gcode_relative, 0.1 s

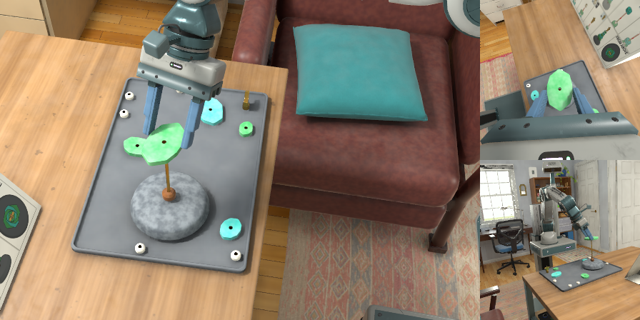R 697 -13 1069, 12 48 -87, 97 -23 1, 50. Camera 526 542 1747, 7 -61 -79, -98 -17 4

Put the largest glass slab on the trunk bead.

G91 G1 X0.1 Y0.0 Z-4.4 A0.0 B0.0 C0.0 S40.6
